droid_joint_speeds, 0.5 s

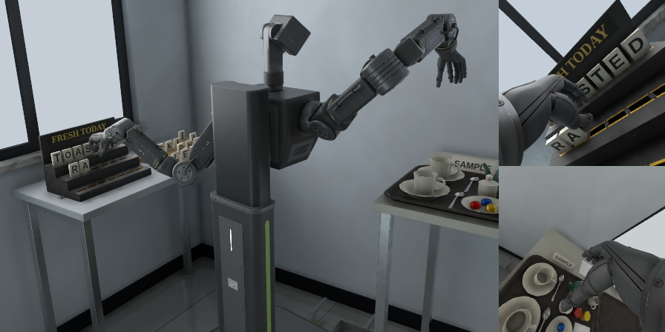R joints 33 131 -11 104 129 -69 3, 359 -439 420, 0 0 -100, 100 0 0, 81, tips 13 -10 103, 18 89 104, 3 90 105, -11 90 102, -24 88 86. L joints -32 12 127 100 35 -64 -11, -240 680 113, -10 43 -90, 19 -88 -44, 21, tips 12 -22 104, 20 -56 106, 5 -56 105, -8 -34 54, -18 -33 49. Torso joints 677. Base. Camera -1222 -1163 713, 67 67 -32, 70 -71 -3

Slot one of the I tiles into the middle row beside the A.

[0.00, 0.00, 0.00, 0.00, 0.00, 0.00, 0.00, 0.00, 0.000, 0.000, 0.000, 0.000, 0.000, 0.000, 0.000, 0.000, 0.000, 0.000, 0.000, 0.000, 0.000, 0.000, 0.000, 0.40, 0.04, -0.49, 0.39, -0.59, -0.11, 0.35, 0.74, 0.000, 0.000, 0.000, 0.000, 0.000, 0.000, 0.000, 0.000, 0.000, 0.000, 0.000, 0.000, 0.000, 0.000, 0.000, 0.000, 0.000, 0.000, 0.000]
